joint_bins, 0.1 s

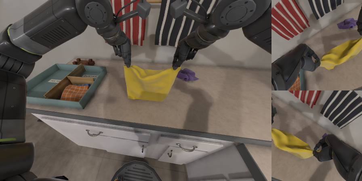R joints 111 38 -70 109 81 -97 73, 447 -103 243, -1 14 -99, 100 0 -1, 0, tips 18 41 122, 19 56 124, 7 45 63, -10 43 56, -22 42 51. L joints 113 37 -73 109 82 -95 74, 446 94 242, 0 -13 -99, -100 0 0, 0, tips 15 -39 123, 17 -52 124, 7 -45 63, -10 -43 56, -22 -42 51. Torso joints 301. Base. Head 8 42. Camera 91 12 430, 71 10 -69, 14 -99 0

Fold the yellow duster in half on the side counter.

128 128 128 128 128 128 128 0 128 128 128 128 128 128 128 128 128 128 128 128 128 128 128 128 128 128 128 128 128 128 0 128 128 128 128 128 128 128 128 128 128 128 128 128 128 128 128 128 128 128 128 128
